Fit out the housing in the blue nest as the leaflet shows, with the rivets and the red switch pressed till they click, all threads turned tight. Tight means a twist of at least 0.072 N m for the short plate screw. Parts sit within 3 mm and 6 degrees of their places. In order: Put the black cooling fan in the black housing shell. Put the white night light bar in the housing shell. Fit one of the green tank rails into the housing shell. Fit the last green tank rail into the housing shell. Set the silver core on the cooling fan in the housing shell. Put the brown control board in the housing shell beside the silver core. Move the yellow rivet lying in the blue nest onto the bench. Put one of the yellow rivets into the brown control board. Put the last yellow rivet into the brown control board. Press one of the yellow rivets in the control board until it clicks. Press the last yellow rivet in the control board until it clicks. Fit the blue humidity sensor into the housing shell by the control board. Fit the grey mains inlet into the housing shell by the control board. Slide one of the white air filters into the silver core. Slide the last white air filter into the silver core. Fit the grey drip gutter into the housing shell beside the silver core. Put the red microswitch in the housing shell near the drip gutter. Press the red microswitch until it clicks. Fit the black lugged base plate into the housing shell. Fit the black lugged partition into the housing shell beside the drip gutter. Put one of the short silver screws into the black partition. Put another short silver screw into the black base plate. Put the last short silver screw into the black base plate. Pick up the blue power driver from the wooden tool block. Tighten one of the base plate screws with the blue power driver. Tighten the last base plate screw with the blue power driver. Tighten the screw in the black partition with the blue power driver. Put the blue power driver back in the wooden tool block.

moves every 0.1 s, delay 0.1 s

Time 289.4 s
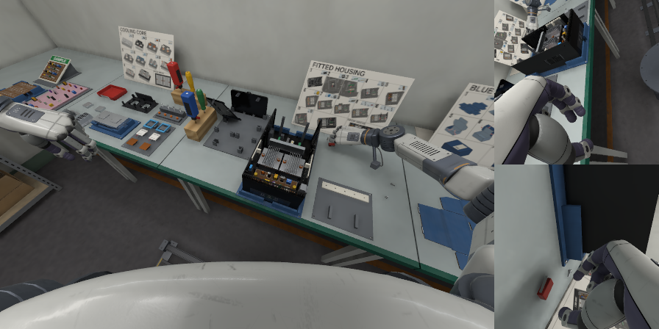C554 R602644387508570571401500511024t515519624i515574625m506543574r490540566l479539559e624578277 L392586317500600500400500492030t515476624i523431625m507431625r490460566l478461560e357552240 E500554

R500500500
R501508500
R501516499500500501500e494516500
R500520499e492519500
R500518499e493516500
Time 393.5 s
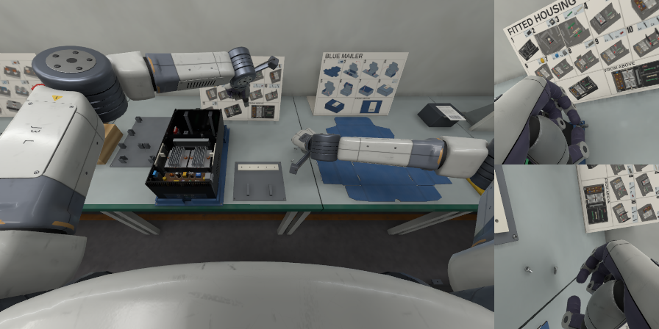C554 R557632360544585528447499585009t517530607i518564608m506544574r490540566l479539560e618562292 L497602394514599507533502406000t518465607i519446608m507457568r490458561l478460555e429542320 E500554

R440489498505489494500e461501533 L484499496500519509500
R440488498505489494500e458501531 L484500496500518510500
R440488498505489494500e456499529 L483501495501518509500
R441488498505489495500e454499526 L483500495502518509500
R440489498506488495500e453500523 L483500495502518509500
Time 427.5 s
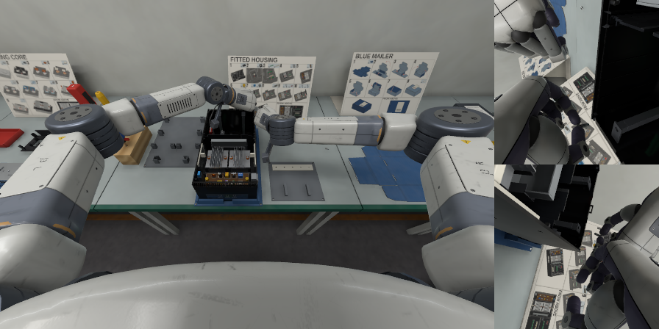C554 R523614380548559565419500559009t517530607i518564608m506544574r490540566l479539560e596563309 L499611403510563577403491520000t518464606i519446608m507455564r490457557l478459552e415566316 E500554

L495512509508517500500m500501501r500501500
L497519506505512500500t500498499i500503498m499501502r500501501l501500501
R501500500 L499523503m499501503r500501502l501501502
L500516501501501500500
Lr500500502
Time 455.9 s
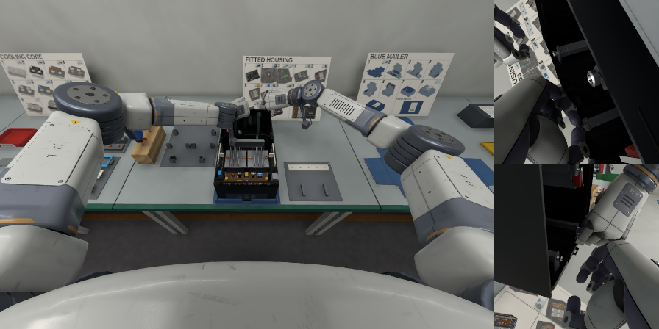C554 R522614410484559579402500480009t517530607i518564608m506544574r490540566l479539560e594574308 L485621408461553575410492458000t518465606i519447608m506456568r490458560l478460555e422556319 E500554

hold
L500501502
hold
L499501502
hold
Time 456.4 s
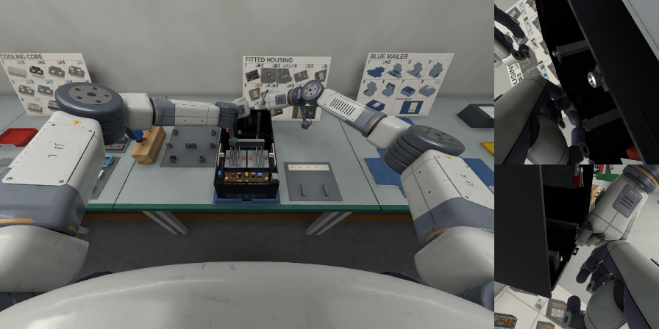C554 R522613410484559579402500480009t517530607i518564608m506544574r490540566l479539560e594574308 L486622408461553575410492458000t518465606i519447608m506456568r490458560l478460555e423556319 E500554

L499501500
L500501499
L500501498t501497499i500504497r500500499l501499499
Lt501496499m500500499
L501501501i501505497m500499498r500500498l500499498
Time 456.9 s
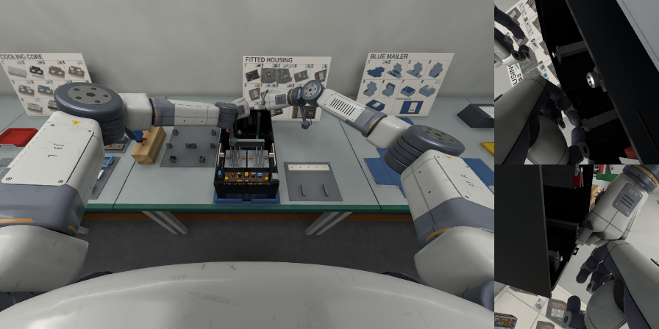C554 R522613410484559579402500480009t517530607i518564608m506544574r490540566l479539560e594574308 L485622408461553575410492458000t518465606i519447608m506456568r490458560l479460555e422556319 E500554

Lt501497499i501503498
L502501502i501504498m500500499
L500501501m500501500l501500500
L499501501
L498501501t501496499
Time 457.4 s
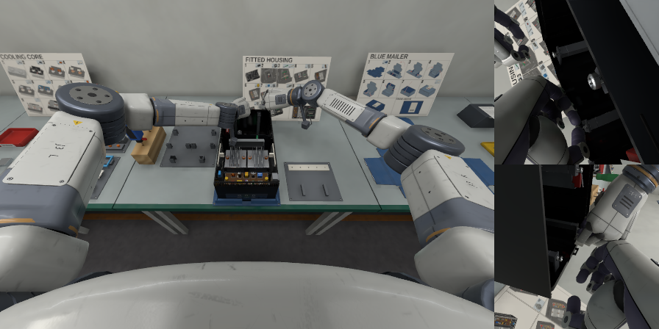C554 R522613410484559579402500480009t517530607i518564608m506544574r490540566l479539560e594574309 L486622408461553575410492458000t518465606i519447608m506456566r490458558l479459553e423557319 E500554

L498501501i501505497m500499499
L499501500r500499499l500500499
L500501499t501495498m500499498
L501501499r500499498
Lt500496498i500504497r500500499
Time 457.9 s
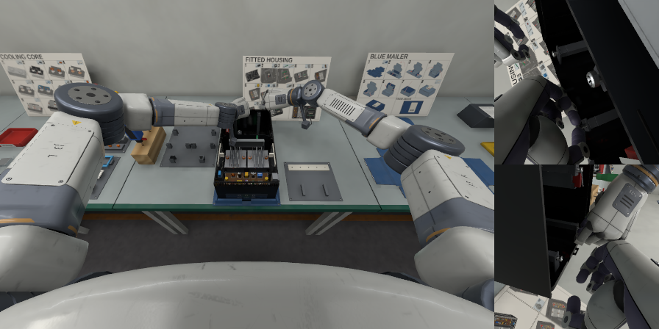C554 R522613410484559579402500480009t517530607i518564608m506544574r490540566l479539560e594574308 L486622408461553575410492458000t518466607i520447608m506455564r490457558l478459552e422556319 E500554

L501501500
L500501501i500504498
L500501502t501497499i500502499m500501501r500500501l500500501
L500501503m500501503r500501502
L500501501r500501502l501501502
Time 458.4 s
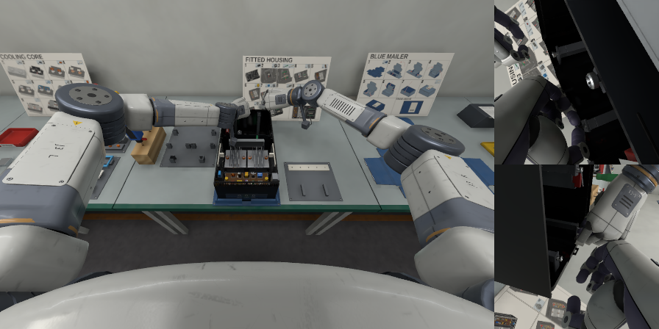C554 R522613410484559579402500480009t517530607i518564608m506544574r490540566l479539560e594574308 L486622408461553575410492458000t518466607i519447608m506456564r490458558l478459552e422557319 E500554

Lm500500503r500501502
hold
L500500499
hold
hold
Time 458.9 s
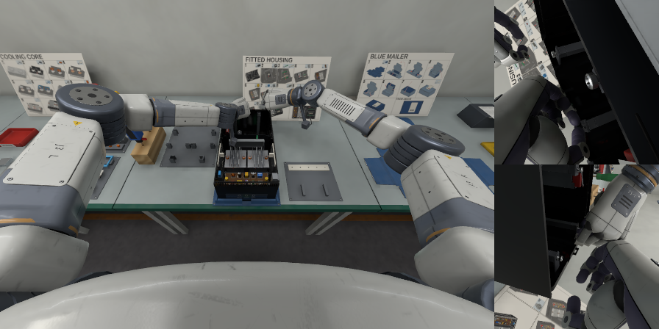C554 R522613410484559579402500480009t517530607i518564608m506544574r490540566l479539560e594574308 L486622408461553575410492458000t518465607i519447608m507456568r490459560l479460554e423557319 E500554

hold
hold
L499499500
hold
hold
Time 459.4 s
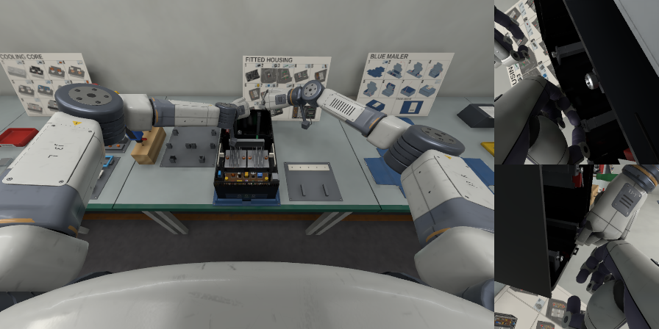C554 R522614410484559579402500480009t517530607i518564608m506544574r490540566l479539560e594574308 L486622408461553575410492458000t518465607i519447608m507456568r490459560l479460554e422557319 E500554

hold
L499500500
hold
L501500500
L502500500
L503501500
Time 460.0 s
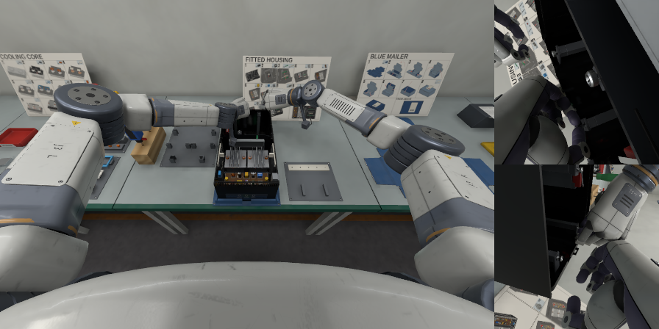C554 R522614410484559579402500480009t517530607i518564608m506544574r490540566l479539560e594574308 L485622408461553575410492458000t518465607i519447608m507456568r490459560l479460554e422557319 E500554

L501501501
L499500501
L498500501
L498500501
L499500500
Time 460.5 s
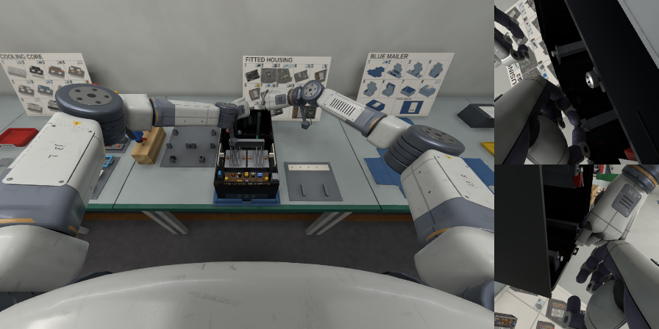C554 R522614410484559579402500480009t517530607i518564608m506544574r490540566l479539560e594574308 L486622408461553575410492458000t518465607i519447608m507456568r490459560l479460554e422557319 E500554

L500500499
L501500498
L501500498
hold
L500501501
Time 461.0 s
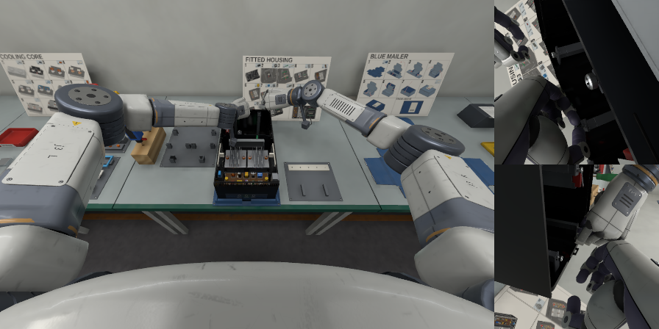C554 R522614410484559579402500480009t517530607i518564608m506544574r490540566l479539560e594574308 L486622408461553575410492458000t518465607i519447608m507456568r490459560l479460554e422557319 E500554

L500501502
L501500503t499497498l500500501
L500500501
L499500500
L498500498
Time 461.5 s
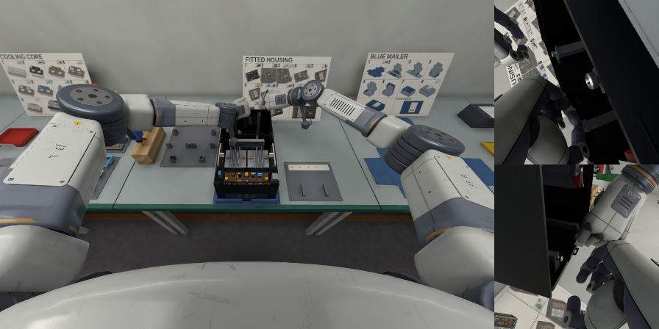C554 R522614410484559579402500480009t517530607i518564608m506544574r490540566l479539560e594574308 L486622408461553575410492458000t518465606i519446608m507456568r490459560l479460555e423557319 E500554

hold
hold
L501500500
L502500500
hold
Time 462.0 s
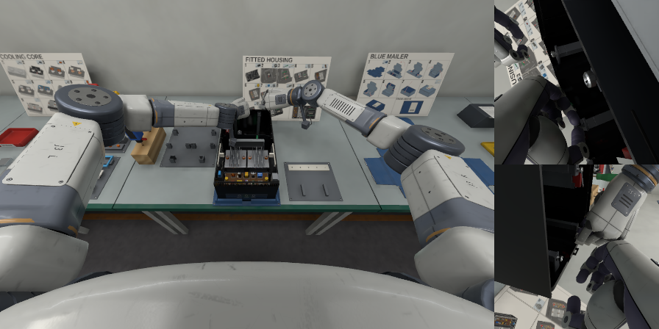C554 R522614410484559579402500480009t517530607i518564608m506544574r490540566l479539560e594574308 L485622408461553575410492458000t517465606i519446608m507456568r490459560l479460555e422557319 E500554

hold
L500501501
L499501502
hold
hold
L500500499
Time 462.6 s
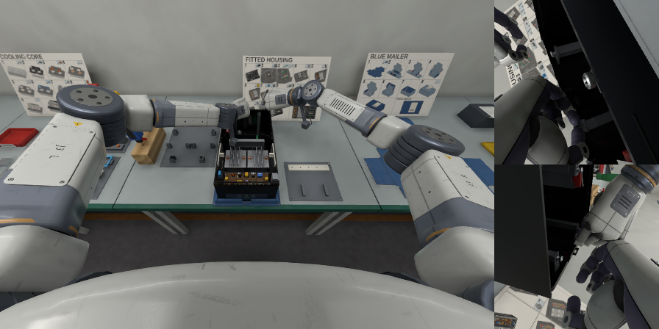C554 R522614410484559579402500480009t517530607i518564608m506544574r490540566l479539560e594574308 L486622408461553575410492458000t517465606i519446608m507456568r490459560l479460555e422557319 E500554

hold
hold
hold
L500500499
L499501498
hold
